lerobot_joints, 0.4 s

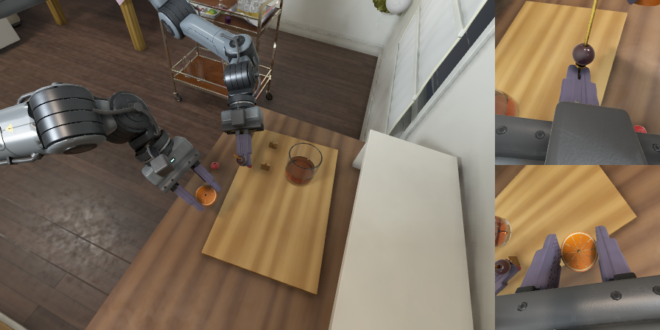R joints 42 38 -41 98 -58 -54 -55, 635 -218 126, 66 3 -75, -28 -92 -29, 42. L joints 42 4 -30 62 -48 -22 3, 664 -83 99, 42 -74 -52, -90 -31 -30, 1. Torso joints 448. Camera 791 -435 582, -19 57 -80, 91 40 6
{"right_j1.pos": 42.3, "right_j2.pos": 38.5, "right_j3.pos": -41.3, "right_j4.pos": 98.0, "right_j5.pos": -57.9, "right_j6.pos": -54.4, "right_j7.pos": -55.1, "right_grip.pos": 45, "left_j1.pos": 41.5, "left_j2.pos": 3.6, "left_j3.pos": -30.2, "left_j4.pos": 61.8, "left_j5.pos": -48.0, "left_j6.pos": -21.7, "left_j7.pos": 3.5, "left_grip.pos": 2, "t1.pos": 447.7}

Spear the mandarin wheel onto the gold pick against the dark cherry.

{"right_j1.pos": 41.0, "right_j2.pos": 38.4, "right_j3.pos": -34.0, "right_j4.pos": 107.0, "right_j5.pos": -65.7, "right_j6.pos": -45.2, "right_j7.pos": -46.0, "right_grip.pos": 42, "left_j1.pos": 39.7, "left_j2.pos": 3.2, "left_j3.pos": -28.9, "left_j4.pos": 63.1, "left_j5.pos": -49.6, "left_j6.pos": -21.1, "left_j7.pos": 6.3, "left_grip.pos": 0, "t1.pos": 447.8}
